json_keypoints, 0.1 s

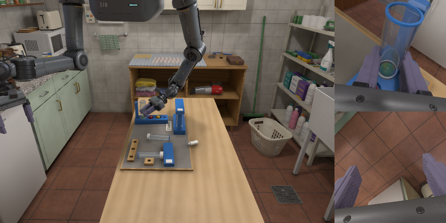R 474 -299 244, 8 12 -99, 94 -34 4, 94. L -41 44 70, 63 -67 -40, -72 -69 1, 32. Base. Camera 1124 402 687, -88 -16 -45, -19 98 0
{"right": {"points": [464.3, -313.8, 362.7, 420.9, -279.7, 241.9, 528.0, -318.4, 246.3]}, "left": {"points": [-116.7, 123.9, 117.9, -59.6, 26.1, 70.7, -22.3, 61.7, 70.3]}, "base": [0.0, 0.0, 0.000]}

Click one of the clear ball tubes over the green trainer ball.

{"right": {"points": [464.5, -314.1, 362.8, 421.1, -280.0, 241.9, 528.2, -318.7, 246.3]}, "left": {"points": [-115.6, 125.7, 111.1, -55.1, 33.0, 60.8, -25.8, 60.8, 60.8]}, "base": [0.0, -0.1, 0.000]}
